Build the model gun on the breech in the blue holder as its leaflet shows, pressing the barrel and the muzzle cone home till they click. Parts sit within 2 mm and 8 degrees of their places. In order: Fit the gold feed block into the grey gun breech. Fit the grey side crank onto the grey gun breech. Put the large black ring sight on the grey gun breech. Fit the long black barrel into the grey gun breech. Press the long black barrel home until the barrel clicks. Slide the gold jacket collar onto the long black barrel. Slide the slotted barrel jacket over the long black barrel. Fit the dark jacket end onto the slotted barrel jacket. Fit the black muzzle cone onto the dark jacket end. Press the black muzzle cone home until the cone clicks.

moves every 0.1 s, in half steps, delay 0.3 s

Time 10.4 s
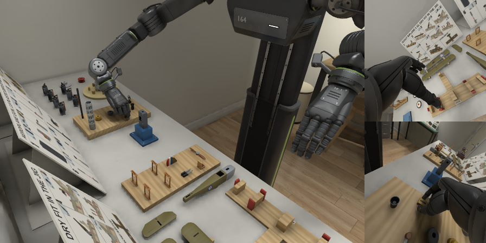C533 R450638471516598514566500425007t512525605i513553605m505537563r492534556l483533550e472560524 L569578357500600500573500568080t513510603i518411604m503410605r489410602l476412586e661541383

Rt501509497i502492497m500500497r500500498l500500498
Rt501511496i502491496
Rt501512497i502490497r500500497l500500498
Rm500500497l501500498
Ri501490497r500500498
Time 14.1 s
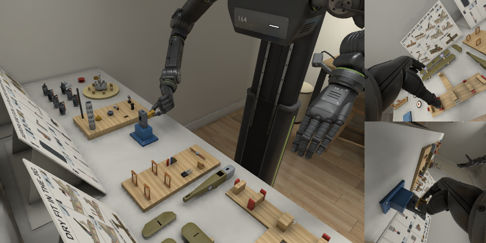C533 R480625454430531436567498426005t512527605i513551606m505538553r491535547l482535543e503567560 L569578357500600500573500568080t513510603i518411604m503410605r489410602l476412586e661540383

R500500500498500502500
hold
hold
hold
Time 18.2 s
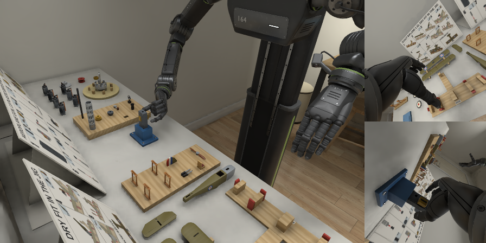C533 R474625448426520435566499425039t512506604i513580604m505536560r492534553l482533547e502572554 L569578357500600500573500568080t513510603i518411604m503410605r489410602l476412586e661540383

R503498504l500500501
R505498505l501500501
R509486515l501500501
R511472529502500498500
R494458548512500488500l500500501
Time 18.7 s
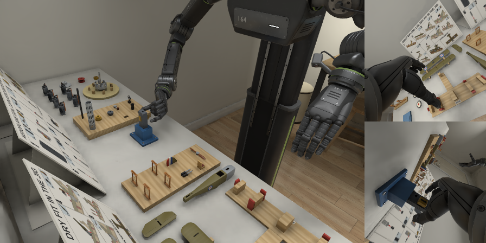C533 R474625448426520435566499425041t512502604i513576605m505536562r492534555l482533549e502572554 L569578357500600500573500568080t513510603i518411604m503410605r489410602l476412586e661540383

R466454563524500473500
R438464574534498462500
R418482577539498455500
R408498577539500455500
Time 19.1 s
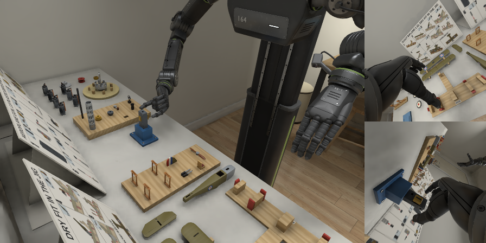C533 R474621453427524436566499425041t512502604i513576605m505536562r492534555l482533550e503568559 L569578357500600500573500568080t513510603i518411604m503410605r489410602l476412586e661540383

R406510575535502459500
R409516573534502462500
R415524570536502461500
R418532567537502459500
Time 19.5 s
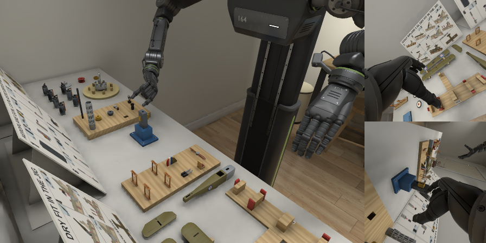C533 R463619465438554443567499426041t512502604i513576605m505536562r492534555l482533550e485545562 L569578357500600500573500568080t513510603i518411604m503410605r489410602l476412586e661540383

R425538560537502459500
R434540550538500461500
R451538535531500468500
R469532522522500478500
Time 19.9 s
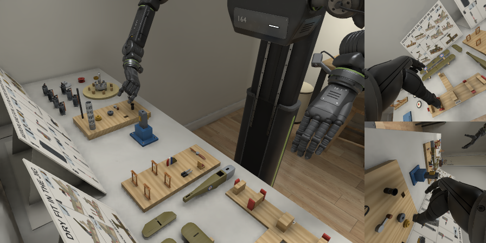C533 R447623478453577457566498425041t512502604i513576605m505536562r492534555l482533550e476533556 L569578357500600500573500568080t513510603i518411604m503410605r489410602l476412586e661541383

R486524511
R497514505
R500508502502500500500
hold
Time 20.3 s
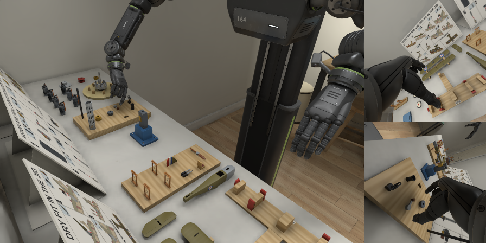C533 R438631486470591473566499425041t512502604i513576605m505536562r492534555l482533550e471536548 L568578357500600500573500568080t513510603i518411604m503410605r489410602l476412586e661540383

hold
hold
hold
L502498502
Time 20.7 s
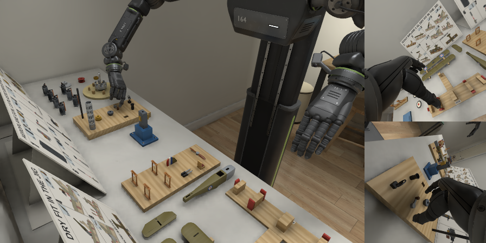C533 R437633486472593475566500425041t512502604i513576605m505536562r492534555l482533550e470537546 L569578357500600500573500568080t513510603i518411604m503410605r489410602l476412586e661541383

R502502500t500504500i500495500
R504512499
R504520499500502500500t500504500i500495500
R502522502t500504500i500495500
R502520502i500495500
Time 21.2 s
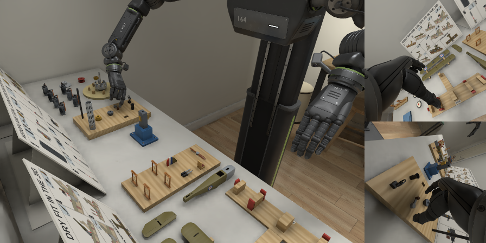C533 R437633486472593475566500425038t512504605i513574605m505536562r492534555l482533550e470537546 L569578357500600500573500568080t513510603i518411604m503410605r489410602l476412586e661541383

R502516502t500503500i500495500
R502512502t501504500i500495500
Rt501504500i500495500
Rt500504500i500495500
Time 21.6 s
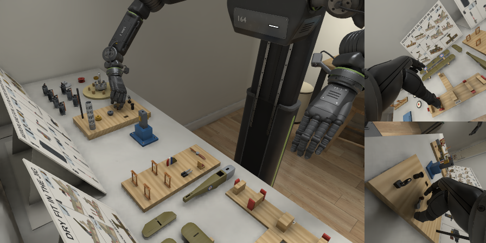C533 R437637486472593475565500424031t512508604i513567605m505536562r492534555l482533550e470540544 L569578357500600500573500568080t513510603i518411604m503410605r489410602l476412586e661540383

Rt500504500i500495500
Rt500504500i500495500
Rt500504500i500495500
Rt500505500i499500500
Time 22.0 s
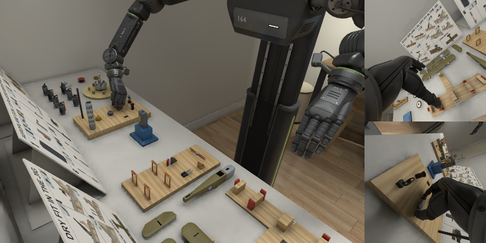C533 R437638486471593475565500424024t513512604i513562605m505536562r492534555l482533550e470541543 L569578357500600500573500568080t513510603i518411604m503410605r489410602l476412586e661541383

Rt500502500i500497500
Rt500506499i501492498m500500498r500500499l500500499
Rt500506499i501490498m500500497r500500497l501500498
Rt500508499i501490498
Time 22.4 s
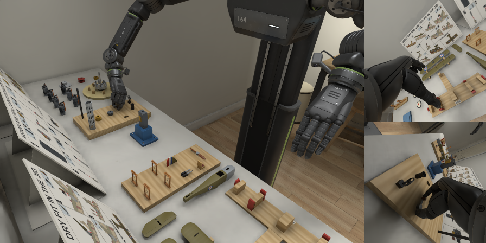C533 R437638486471593475565500424020t513515605i512560606m505536562r492534555l482533550e470541543 L569578357500600500573500568080t513510603i518411604m503410605r489410602l476412586e661541383

Rm500500497l501500498
Rr500500498l500500498
Rm500500497r500500498l500500498
Rr500500498l500500498
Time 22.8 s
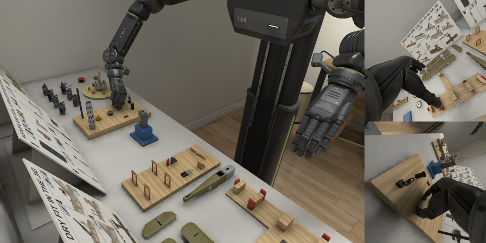C533 R437638486471593475565500424019t513516605i513559605m505537559r492534553l483533548e470541543 L569578357500600500573500568080t513510603i518411604m503410605r489410602l476412586e661541383

R500494500
R500490500m500500498r500501498l500501498
R502486502
R502482502
R502478502
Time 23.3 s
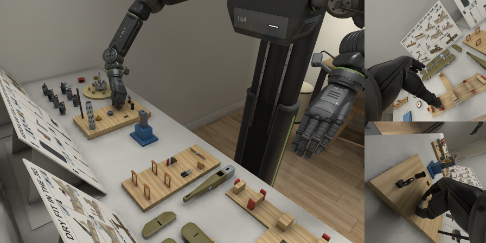C533 R437638486471593475565500424019t513516605i512559606m505537556r492533550l482533546e470541543 L569578357500600500573500568080t513510603i518411604m503410605r489410602l476412586e661541383

R500478502498502498500m500501499r500501499l500501499
R500480500493510493500
R502482500483520487500
R506484499476532480500
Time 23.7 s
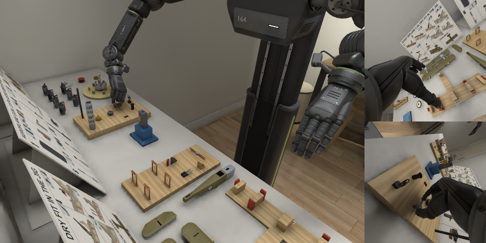C533 R437635486471593476565500424019t513516605i512558605m505537555r492534549l482534544e470539545 L569578357500600500573500568080t513510603i518411604m503410605r489410602l476412586e661541383

R510484498469540475500
R515484493465548472500
R521484490460552468500
R528486485458554467500
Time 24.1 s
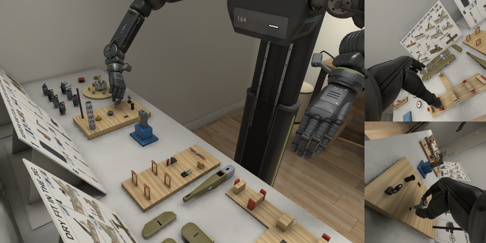C533 R438632485476592470553486416020t512516605i512558605m505538554r492535548l482535543e471538547 L569578357500600500573500568080t513510603i518411604m503410605r489410602l476412586e661541383

R535488480458554467500
R540490475458554467500
R546492472458554467500
R550494471458554467500
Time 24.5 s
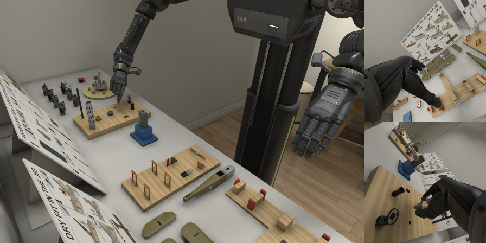C533 R442629483482587455520458411020t512515605i512558605m505538554r492535548l482535543e475541552 L569578357500600500573500568080t513510603i518411604m503410605r489410602l476412586e661541383

R551494469458556467500
R553496468458556467500
R555496466458556467500
R555498466458556467500
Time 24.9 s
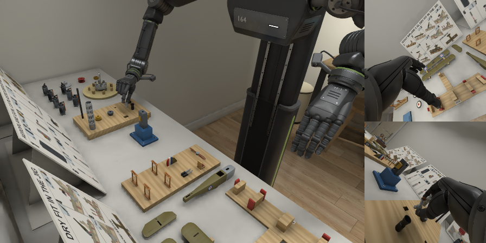C533 R450627477482578440481437425020t512515605i512558605m505538554r492535548l482535543e479545555 L569578357500600500573500568080t513510603i518411604m503410605r489410602l476412586e661540383

R555500464460556466500
R555502464460554466500
R555502464458554467500
R555504464458554467500
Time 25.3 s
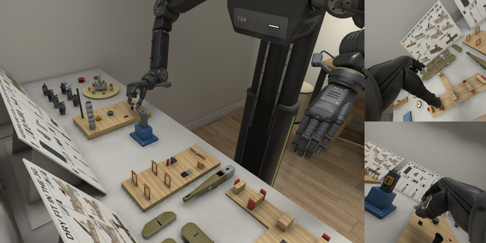C533 R459626470474565429446429455020t512515605i512558605m505538554r492535548l482535543e485554556 L569578357500600500573500568080t513510603i518411604m503410605r489410602l476412586e661540383

R552504462458554467500e576584468
R550506463460554466500e600588468
R547508465460554466500e626588464
R539508469460556466500e643582457
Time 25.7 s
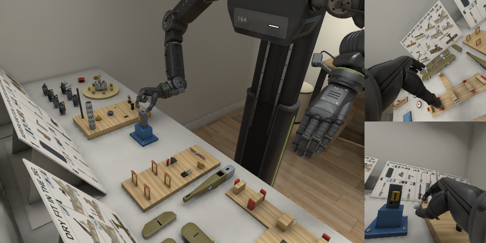C533 R468626464462553424423437495020t512515605i512558605m505538554r492535548l482535543e495567553 L569578357500600500573500568080t513510603i518411604m503410605r489410602l476412586e661540383

R534510472458556467500e650572443
R526512475458556467500e650558429
R519512478460552468500e642544420
R511512482467546471500e610528424
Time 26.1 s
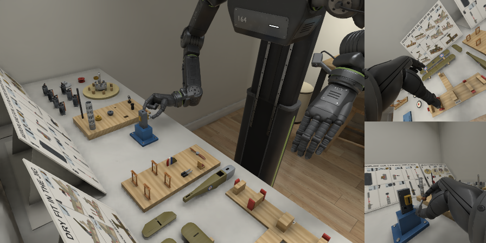C533 R475628457447544427417458536020t512515605i512558605m505538554r492535548l482535543e515582547 L569578357500600500573500568080t513510603i518411604m503410605r489410602l476412586e661540383

R504510487472538477500e572518435
R498506490479528483500
R495504495484520489500
R495500497490512492500
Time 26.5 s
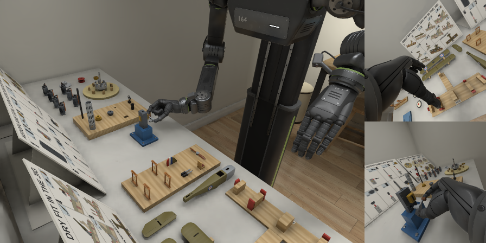C533 R478630453434539436427485567020t512515605i512558605m505538554r492535548l482535543e539591534 L569578357500600500573500568080t513510603i518411604m503410605r489410602l476412586e661540383

R498500498495508495500
R500498500497504496500
hold
hold
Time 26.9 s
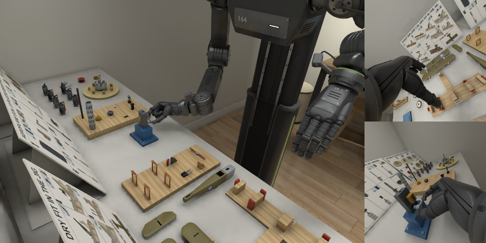C533 R477630452429539441435497576020t512515605i512558605m505538554r492535548l482535543e544592527 L569578357500600500573500568080t513510603i518411604m503410605r489410602l476412586e661540383

R498500502
hold
hold
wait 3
R499500504
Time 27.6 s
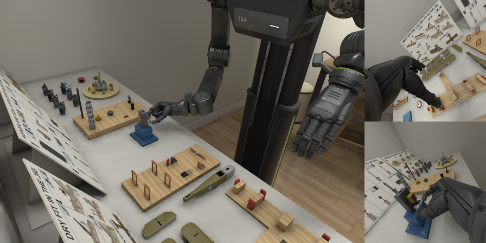C533 R477630452429539442436498577020t512515605i512558605m505538554r492535548l482535543e545593526 L569578357500600500573500568080t513510603i518411604m503410605r489410602l476412586e661540383

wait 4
R498500502496500501500
R496500503494500501500
R494500501
hold
R496500499
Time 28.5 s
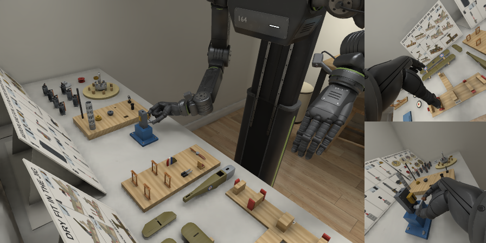C533 R477630452429539441436499577020t512515605i512558605m505538554r492535548l482535543e545593527 L569578357500600500573500568080t513510603i518411604m503410605r489410602l476412586e661540383

hold
R496500499
R496498499
R493498497
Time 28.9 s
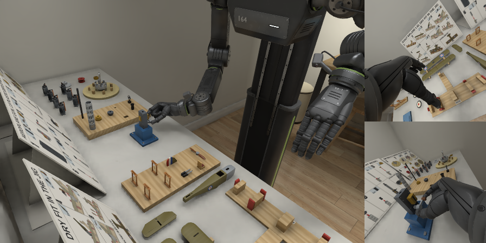C533 R476630452429537441436500577020t512515605i512558605m505538554r492535548l482535543e544593526 L569578357500600500573500568080t513510603i518411604m503410605r489410602l476412586e661540383

R491498497
R491500495
R491500495
R491500495
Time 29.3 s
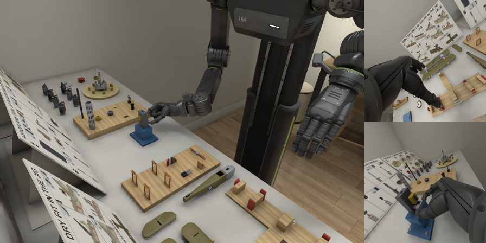C533 R475630451429537441436500577020t512515605i512558605m505538554r492535548l482535543e544593526 L569578357500600500573500568080t513510603i518411604m503410605r489410602l476412586e661540383

R491500495
hold
hold
hold
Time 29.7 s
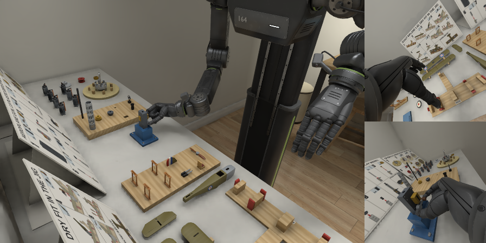C533 R474630450429537441436500577020t512515605i512558605m505538554r492535548l482535543e543593524 L569578357500600500573500568080t513510603i518411604m503410605r489410602l476412586e661540383

hold
Rt501505499i501495499
Rt500501500i500499500
Rt500499500i500501500
Rt500498500i500502500
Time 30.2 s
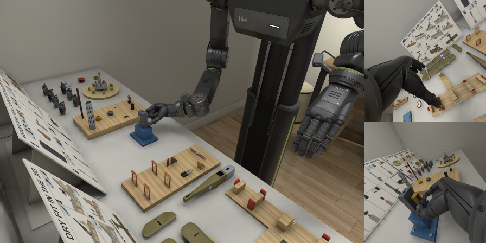C533 R473630450429537441436500577020t512515605i512558605m505538554r492535548l482535543e542593524 L569578357500600500573500568080t513510603i518411604m503410605r489410602l476412586e661540383

Rt500498500i500502500
Rt500497500i500502500
Rt500493500i500508500m500499502r500500502l500500501
Rm500500505r500500503l500500503
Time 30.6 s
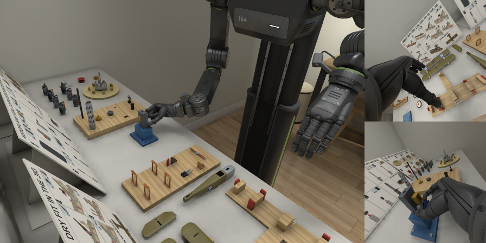C533 R473630449429537441436500577023t512514605i512560606m505538554r492535548l482535543e542593524 L569578357500600500573500568080t513510603i518411604m503410605r489410602l476412586e661540383

Rt500497500m500499506r500499503l500498504
Rt500501500m500500505r500500502l500499503
R501498504m500500504r500500502l500500502
Rr500500502l500500501
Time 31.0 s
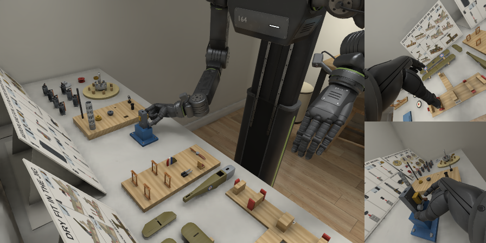C533 R473630449429537441436500577032t512508605i512567606m505537557r492535550l482535545e542593524 L569578357500600500573500568080t513510603i518411604m503410605r489410602l476412586e661540383

R503496508500496500500l500500501
R509490515504486499500r500500502l500500501
R509484527510474498500t500501500r500499502l501499502
R501478540514460500500
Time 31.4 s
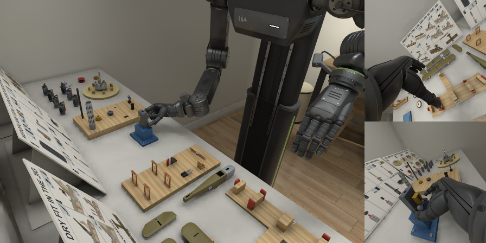C533 R473630450429537441436500577031t512509605i512568606m505537562r492535553l481534548e542593524 L569578357500600500573500568080t513510603i518411604m503410605r489410602l476412586e661540383

R488476557518450499500
R469478577522440498500e416432645
R453482593524434498500e389404652
R439488606524432500500e371376643
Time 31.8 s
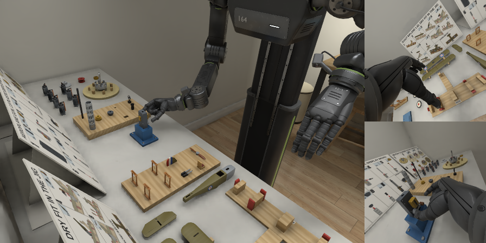C533 R474628454440542432424496564030t512510605i512568606m505537562r492534555l482533550e541591534 L569578357500600500573500568080t513510603i518411604m503410605r489410602l476412586e661540383

R428494612524432498500e371360618
R420500614524432498500e383358588
R420504610524432500500e408378557
R427510602524436500500e405388527
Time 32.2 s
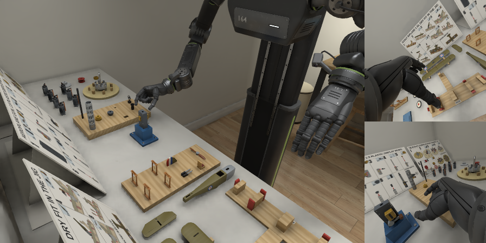C533 R467625470470553421405489529030t512510605i512568606m505537562r492534555l482533550e524576559 L569578357500600500573500568080t513510603i518411604m503410605r489410602l476412586e661540383

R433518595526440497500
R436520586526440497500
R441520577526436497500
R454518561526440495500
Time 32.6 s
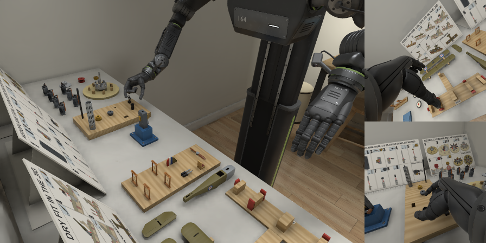C533 R454627489503565424402488487030t512510605i512568606m505537562r492534555l482533550e505553571 L569578357500600500573500568080t513510603i518411604m503410605r489410602l476412586e661540383

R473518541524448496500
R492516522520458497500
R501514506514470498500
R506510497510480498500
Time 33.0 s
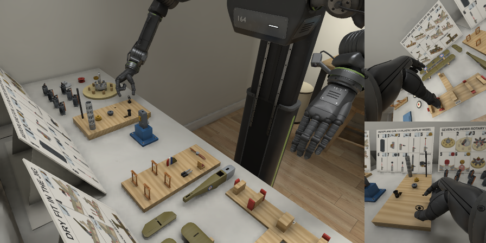C533 R445631501529575440413494451030t512510605i512568606m505537562r492534555l482533550e486540565 L568578357500600500573500568080t513510603i518411604m503410605r489410602l476412586e661540383

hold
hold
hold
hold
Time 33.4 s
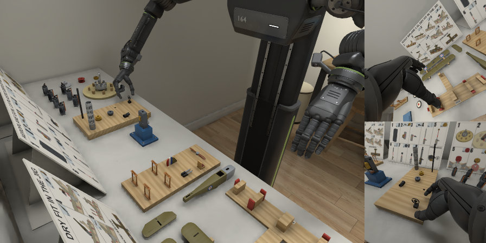C533 R445634503540578452423500436030t512510605i512568606m505537562r492534555l482533550e482541561 L569578357500600500573500568080t513510603i518411604m503410605r489410602l476412586e661540383

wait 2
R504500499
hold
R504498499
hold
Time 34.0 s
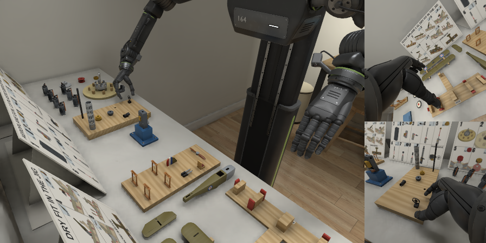C533 R445634503540579453424500435030t512510605i512568606m505537562r492534555l482533550e482541560 L569578357500600500573500568080t513510603i518411604m503410605r489410602l476412586e661540383

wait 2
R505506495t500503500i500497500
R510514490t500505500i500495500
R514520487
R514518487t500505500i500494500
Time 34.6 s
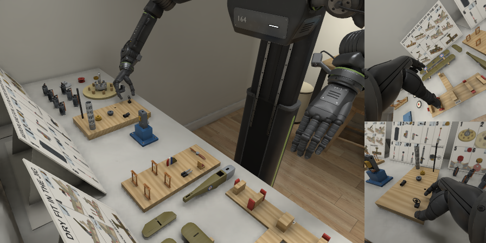C533 R445634503540579453424500435030t512510605i512568606m505537562r492534555l482533550e482541561 L569578357500600500573500568080t513510603i518411604m503410605r489410602l476412586e661540383

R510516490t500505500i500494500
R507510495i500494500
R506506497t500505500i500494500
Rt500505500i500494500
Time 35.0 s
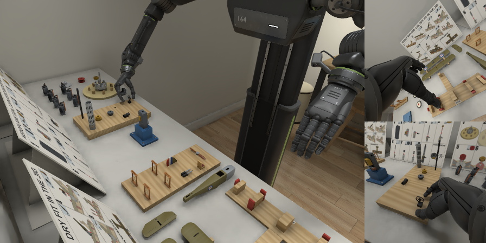C533 R447637501540579453424500435023t512515605i512563606m505537562r492534555l482533550e483544560 L569578357500600500573500568080t513510603i518411604m503410605r489410602l476412586e661540383

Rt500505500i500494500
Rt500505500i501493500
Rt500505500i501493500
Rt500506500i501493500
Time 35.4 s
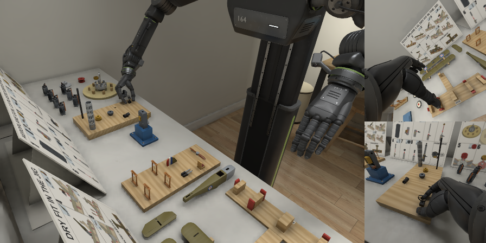C533 R448638500540579453424500435014t513520605i513556606m505537562r492534555l482533550e483545559 L569578357500600500573500568080t513510603i518411604m503410605r489410602l476412586e661540383

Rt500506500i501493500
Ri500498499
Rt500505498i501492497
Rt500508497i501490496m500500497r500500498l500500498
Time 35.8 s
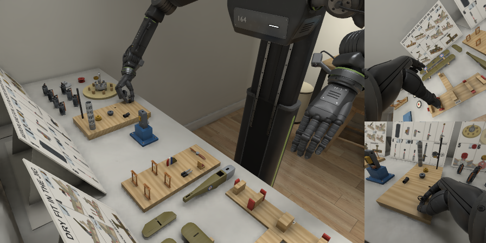C533 R448638500540579453424500435004t513526605i513549606m505537562r492534555l482533550e483545559 L569578357500600500573500568080t513510603i518411604m503410605r489410602l476412586e661540383

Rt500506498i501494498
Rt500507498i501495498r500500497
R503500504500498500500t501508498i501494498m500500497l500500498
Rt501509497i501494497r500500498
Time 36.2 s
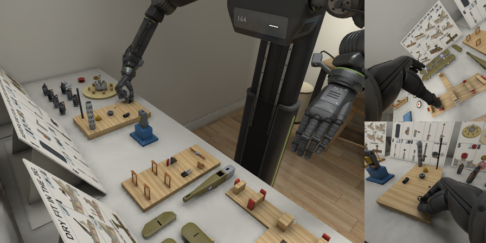C533 R447638500540579453424500435003t513526605i513546606m505537561r492534555l482533550e483545559 L569578357500600500573500568080t513510603i518411604m503410605r489410602l476412586e661540383

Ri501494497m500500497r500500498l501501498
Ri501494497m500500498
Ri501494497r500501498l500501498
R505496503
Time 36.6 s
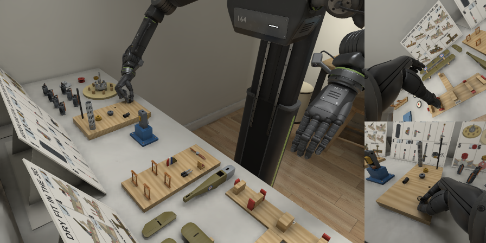C533 R447638500540579453424500435003t513526605i514546606m505537557r492534552l482533547e483545559 L569578357500600500573500568080t513510603i518411604m503410605r489410602l476412586e661540383

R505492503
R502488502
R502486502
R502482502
